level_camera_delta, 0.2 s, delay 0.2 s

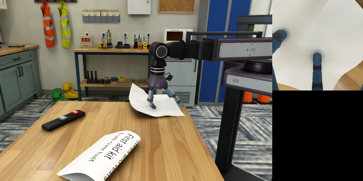R 93 346 838, 0 100 1, 24 1 -97, 113, tips 0 -71 147, 97 56 127, -10 5 145. Camera 1260, 0 31 95, 100 -1 0

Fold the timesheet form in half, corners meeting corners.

R498500486501500500501t500500500i500500500m499501501
